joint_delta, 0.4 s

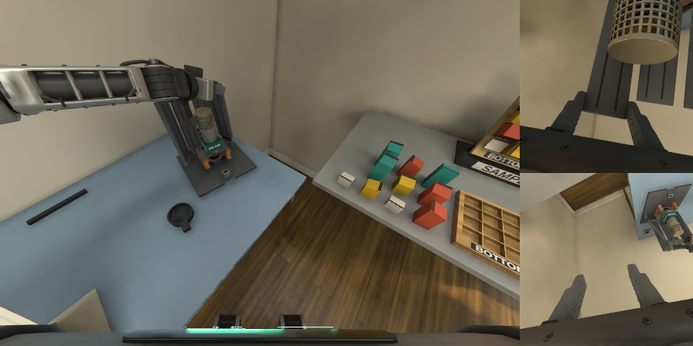R joints 135 57 -110 55 129 -85 142, 537 -406 533, 53 46 -71, -64 76 1, 59. L joints 97 42 -106 94 30 -36 -108, 658 148 298, 88 -24 -41, 30 95 7, 57. Torso joints 466. Base. Head 0 50. Camera 117 0 535, 64 0 -77, 0 -100 0

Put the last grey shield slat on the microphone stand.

L491501501497490504504492 B500500500
